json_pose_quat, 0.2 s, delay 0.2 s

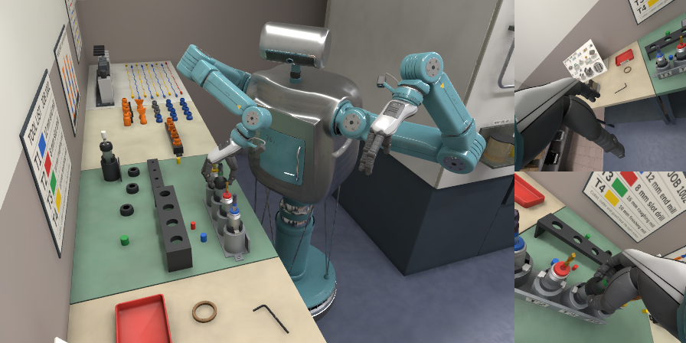R 453 5 985, 0 0 -100, 73 -68 0, 35, tips 15 22 124, 24 71 125, 6 72 125. L 339 411 1181, 0 0 -100, -100 0 0, 96, tips 15 12 123, 21 -106 124, 4 -106 125. Base. Camera 1115 686 1604, -66 -54 -52, -65 76 4
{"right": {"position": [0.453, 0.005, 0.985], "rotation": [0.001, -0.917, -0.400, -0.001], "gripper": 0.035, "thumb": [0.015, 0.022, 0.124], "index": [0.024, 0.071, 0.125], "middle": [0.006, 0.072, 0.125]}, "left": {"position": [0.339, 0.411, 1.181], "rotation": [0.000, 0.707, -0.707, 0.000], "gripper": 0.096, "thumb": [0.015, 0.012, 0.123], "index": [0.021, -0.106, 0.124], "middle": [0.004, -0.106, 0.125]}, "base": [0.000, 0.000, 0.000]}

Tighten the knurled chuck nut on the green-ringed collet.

{"right": {"position": [0.452, 0.005, 0.985], "rotation": [0.000, -0.796, -0.605, 0.001], "gripper": 0.041, "thumb": [0.015, 0.018, 0.124], "index": [0.024, 0.075, 0.125], "middle": [0.006, 0.075, 0.125]}}
